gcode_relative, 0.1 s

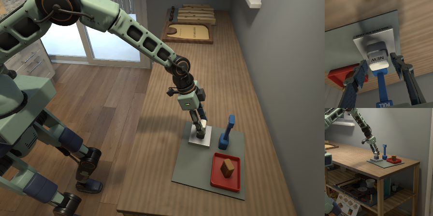R 718 157 97, 42 -4 -91, 9 100 0, 60. Camera 655 -371 707, -13 69 -71, 98 18 -1

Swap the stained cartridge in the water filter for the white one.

G91 G1 X-1.4 Y0.0 Z4.5
